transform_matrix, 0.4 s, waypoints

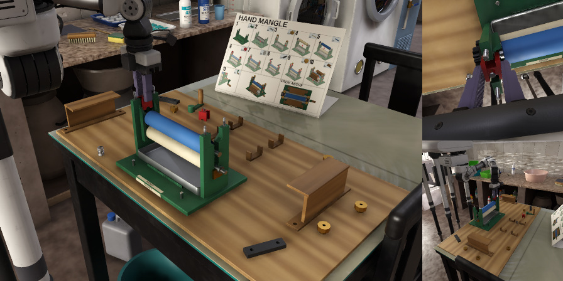R 535 76 192, 0 -2 -100, -1 -100 2, 24. Base. Camera -7 -757 609, 59 64 -49, 73 -68 0
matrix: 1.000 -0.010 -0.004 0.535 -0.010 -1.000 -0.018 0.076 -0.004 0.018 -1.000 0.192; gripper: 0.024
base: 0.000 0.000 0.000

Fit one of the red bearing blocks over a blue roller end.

matrix: 1.000 -0.001 -0.003 0.535 -0.001 -1.000 -0.022 0.076 -0.003 0.022 -1.000 0.182; gripper: 0.000
